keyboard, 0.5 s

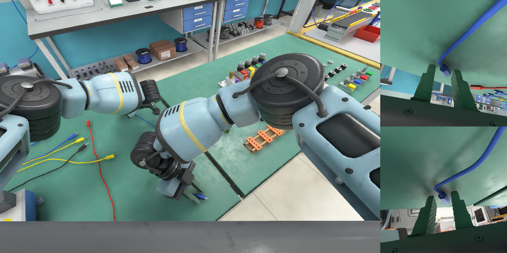R 22 499 144, 59 76 -28, 43 0 90, 24. L -284 498 487, -69 68 24, -33 0 -94, 26. Base. Head 0 51. Camera 1367, 0 78 63, 100 0 0

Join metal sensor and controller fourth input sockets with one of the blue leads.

R> f1 w1 L> f1
